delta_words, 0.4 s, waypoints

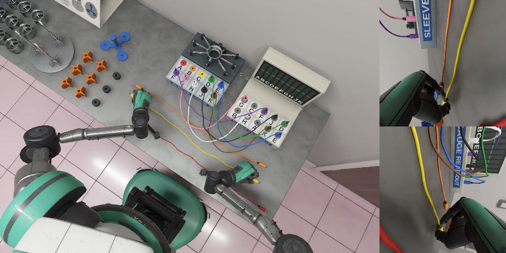R 256 1040 15, 67 63 -40, 52 -1 85, 2, tips 15 35 124, 16 58 126, 7 44 67, -10 40 59, -21 40 53. L -237 1040 362, -64 63 45, -57 0 -82, 2, tips 15 -35 123, 16 -59 124, 7 -44 63, -10 -42 56, -22 -42 51. Base. Camera 1877, 0 98 22, 100 0 0

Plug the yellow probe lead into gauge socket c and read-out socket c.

R left 40 up 53 near 41 tipaway 12 cw 7 tipleft 6 close 2t501509497i502489496m500500498r500503497l500502498 L left 20 up 58 near 47 tipnear 6 ccw 1 tipright 11 close 2t500498499i500503500m500500502r501500500l501501500 B500500500
